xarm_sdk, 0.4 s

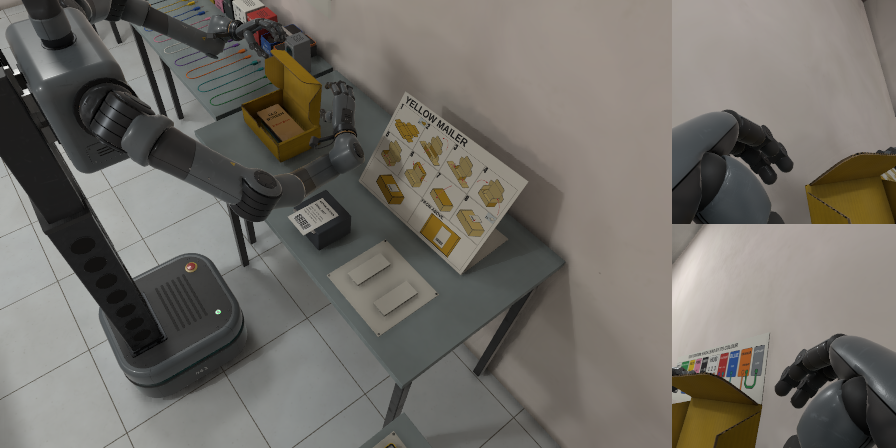R 634 -115 205, 14 91 -40, 57 26 78, 54, tips 16 11 123, 27 82 124, 6 82 125, -16 82 121. L 630 199 210, 18 -90 -40, -57 23 -79, 54, tips 16 -11 123, 27 -82 124, 6 -82 124, -16 -83 121. Base. Camera -13 -1083 1125, 35 50 -79, 83 -56 1
right.set_servo_cartesian([633.7, -114.9, 205.5, 116.9, -28.4, 157.5])
right.set_gripper_position(480)
right.move_thumb(16.4, 11.5, 123.5)
right.move_index(26.8, 82.0, 124.5)
right.move_middle(5.6, 82.5, 124.6)
right.move_ring(-15.8, 82.5, 120.8)
left.set_servo_cartesian([630.5, 198.8, 209.9, -116.8, -28.3, -155.0])
left.set_gripper_position(479)
left.move_thumb(16.4, -11.3, 123.3)
left.move_index(26.7, -81.8, 124.3)
left.move_middle(5.6, -82.0, 124.2)
left.move_ring(-15.8, -82.6, 121.3)
base.move(0.0, 0.0, 0.0)

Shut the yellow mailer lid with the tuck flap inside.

right.set_servo_cartesian([640.5, -104.5, 210.5, 112.0, -19.5, 167.9])
right.set_gripper_position(492)
right.move_thumb(16.5, 11.4, 123.5)
right.move_index(26.7, 82.3, 124.5)
right.move_middle(5.6, 83.1, 124.6)
right.move_ring(-15.7, 82.3, 120.8)
left.set_servo_cartesian([638.1, 190.1, 214.4, -111.8, -19.1, -165.8])
left.set_gripper_position(492)
left.move_thumb(16.5, -11.0, 123.3)
left.move_index(26.7, -82.6, 124.3)
left.move_middle(5.6, -83.0, 124.2)
left.move_ring(-15.7, -82.9, 121.3)
